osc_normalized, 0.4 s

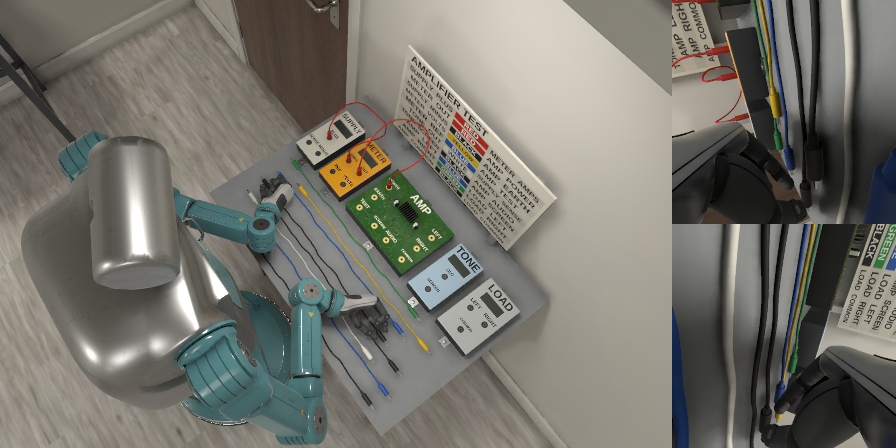R 377 -299 20, 1 -85 -52, 100 1 0, 6, tips 15 32 124, 15 62 125, 7 44 74. L 372 197 24, 0 85 -53, -100 0 0, 6, tips 15 -32 124, 16 -62 125, 7 -44 74. Base. Camera 156 -425 1348, 21 30 -93, 81 -58 0

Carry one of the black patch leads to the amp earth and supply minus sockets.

[0.017, -0.011, -0.034, 0.007, 0.009, 0.019, 0.86, 0.000, 0.000, 0.000, 0.000, 0.000, 0.000, 0.000, 0.000, 0.000, -0.002, 0.021, -0.058, -0.010, 0.008, -0.013, 0.89, 0.000, 0.000, 0.000, 0.000, 0.000, 0.000, 0.000, 0.000, 0.000, 0.000, 0.000, 0.000]
